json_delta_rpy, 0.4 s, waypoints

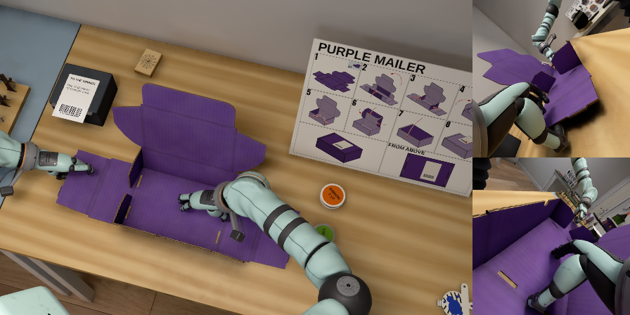R 494 -61 13, 1 3 -100, 4 100 3, 81, tips 14 -8 102, 18 89 104, 3 89 105. L 508 238 15, 11 -36 -93, -26 89 -37, 29, tips 13 -10 91, 13 -68 92, 5 -36 62. Base. Camera 92 -256 1346, 38 11 -92, 25 -97 -1

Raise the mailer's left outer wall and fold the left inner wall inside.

{"right": {"position": {"x": 0.2, "y": -0.8, "z": -10.3}, "rotation": {"roll": -0.7, "pitch": 0.4, "yaw": -0.1}, "thumb": {"thumb_x": 0.2, "thumb_y": 2.1, "thumb_z": 0.5}, "index": {"index_x": 0.0, "index_y": 0.0, "index_z": 0.2}, "middle": {"middle_x": -1.0, "middle_y": 2.1, "middle_z": 1.1}}, "left": {"position": {"x": -1.1, "y": -26.8, "z": 41.5}, "rotation": {"roll": -2.9, "pitch": -1.4, "yaw": -1.3}, "thumb": {"thumb_x": 0.3, "thumb_y": -0.5, "thumb_z": 0.0}, "index": {"index_x": 0.0, "index_y": -0.5, "index_z": 0.0}, "middle": {"middle_x": 0.0, "middle_y": -0.1, "middle_z": 0.5}}}
